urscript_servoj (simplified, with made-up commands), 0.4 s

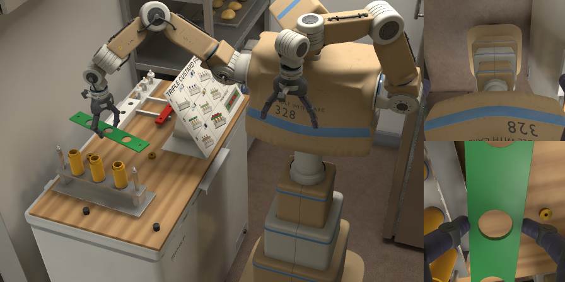R joints -11 135 -39 89 -35 44 -63, 230 -661 207, -1 0 -100, -96 27 1, 48, tips 0 -31 146, 0 33 146. L joints 167 -14 -126 77 -28 83 -63, 284 -10 434, 0 0 -100, 0 -100 0, 126, tips 0 75 146, 0 -74 147. Torso joints 542. Base. Camera 1533 294 1390, -72 -31 -63, -36 93 -5
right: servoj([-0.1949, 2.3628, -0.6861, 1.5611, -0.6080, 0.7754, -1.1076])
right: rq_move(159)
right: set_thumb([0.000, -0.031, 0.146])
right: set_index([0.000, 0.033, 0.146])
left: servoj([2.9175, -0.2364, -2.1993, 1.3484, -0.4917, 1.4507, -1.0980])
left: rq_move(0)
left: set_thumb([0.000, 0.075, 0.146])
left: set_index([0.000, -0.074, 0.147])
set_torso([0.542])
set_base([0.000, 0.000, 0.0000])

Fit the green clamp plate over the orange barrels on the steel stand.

right: servoj([-0.3698, 2.4245, -0.5199, 1.4615, -0.5555, 0.8646, -1.1773])
right: rq_move(189)
right: set_thumb([0.000, -0.009, 0.139])
right: set_index([0.000, -0.001, 0.134])
left: servoj([2.9186, -0.2358, -2.1963, 1.3493, -0.4926, 1.4512, -1.0963])
set_base([0.000, 0.000, 0.0002])
